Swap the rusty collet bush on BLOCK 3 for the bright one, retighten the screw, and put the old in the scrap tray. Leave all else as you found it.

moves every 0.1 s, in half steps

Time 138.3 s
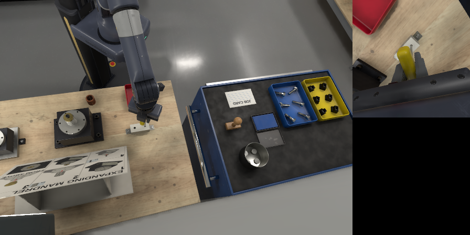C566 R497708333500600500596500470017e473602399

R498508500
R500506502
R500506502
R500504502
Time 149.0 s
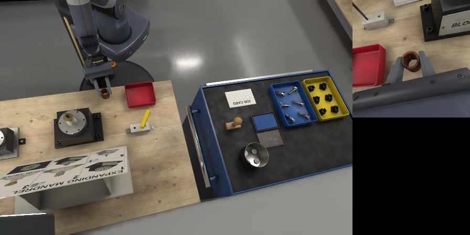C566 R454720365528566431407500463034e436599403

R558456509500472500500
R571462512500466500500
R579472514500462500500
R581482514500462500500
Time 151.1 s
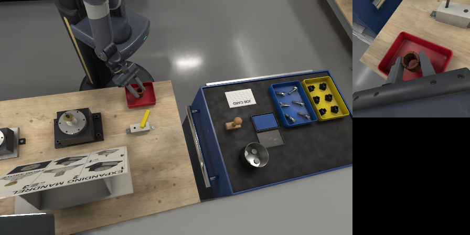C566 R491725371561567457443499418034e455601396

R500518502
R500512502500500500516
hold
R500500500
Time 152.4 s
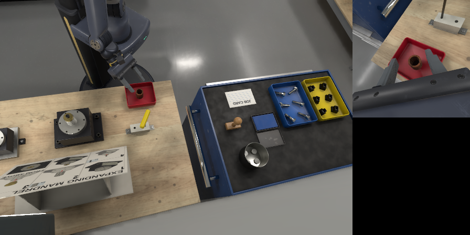C566 R486711375562566457443500418063e451590418

R454426530
R458436530500500500508
R469454524
R479470517502500502500
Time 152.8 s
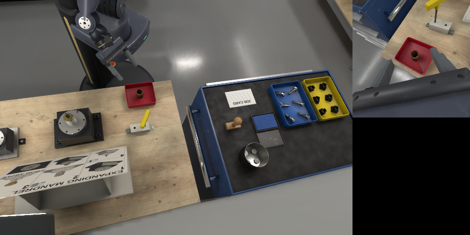C566 R477697381561566457443500418080e452584444

R490486505
R498496500
hold
hold
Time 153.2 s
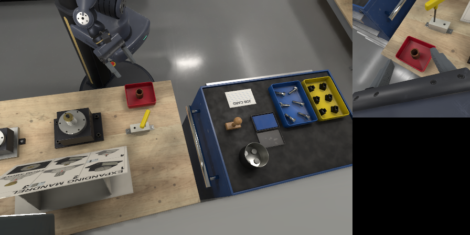C566 R476695382561567457443500418080e453584448

hold
hold
hold
hold
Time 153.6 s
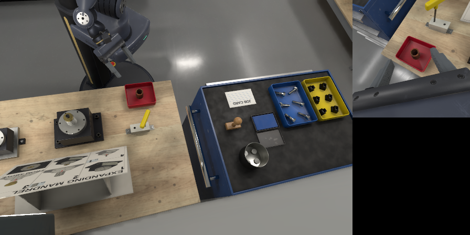C566 R476695382561567457443500418080e453584448

hold
hold
hold
hold
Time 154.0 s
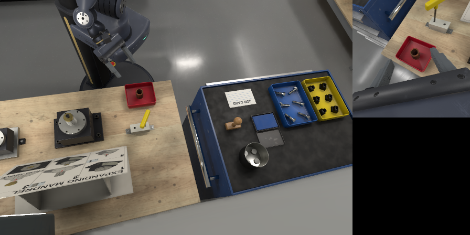C566 R476695382561567457443500418080e453584448

done
